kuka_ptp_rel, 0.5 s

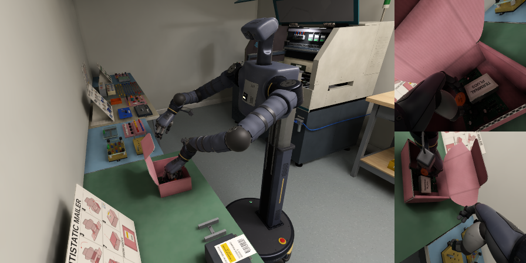R joints 45 43 -51 114 34 -74 8, 561 -185 1034, 24 -30 -92, 77 63 0, 50, tips 15 14 124, 23 79 125, 7 79 125, -10 40 66, -21 39 60. L joints 74 21 -110 89 28 -60 95, 578 52 888, 5 0 -100, -100 1 -5, 29, tips 15 -23 124, 24 -65 125, 6 -69 125, -10 -42 56, -22 -42 51. Torso joints 813. Base. Camera 731 948 1613, -28 -85 -45, -94 34 -5

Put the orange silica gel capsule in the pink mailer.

R: PTP_REL {A1 1.60, A2 -4.38, A3 -2.37, A4 2.29, A5 -12.75, A6 -13.27, A7 10.22}
R: GRIP(49.4)
L: PTP_REL {A1 1.22, A2 0.68, A3 0.75, A4 1.81, A5 1.19, A6 -1.28, A7 -0.78}
L: GRIP(40.0)
L: SET_thumb({thumb_x -0.2, thumb_y 14.0, thumb_z 2.2})
L: SET_index({index_x 1.0, index_y -9.3, index_z 1.1})
L: SET_middle({middle_x -0.4, middle_y -10.7, middle_z 2.4})
